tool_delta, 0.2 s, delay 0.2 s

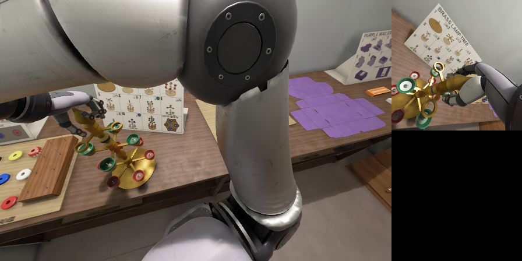R -260 252 205, 0 100 -1, 22 1 98, 47, tips 12 9 104, 20 69 105, 5 69 105, -8 34 55. Base. Head -31 54. Camera 556, 0 81 59, 100 0 0

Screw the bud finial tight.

R502500501500500500501t500499500i500500500m500500500r500500500 B500500500
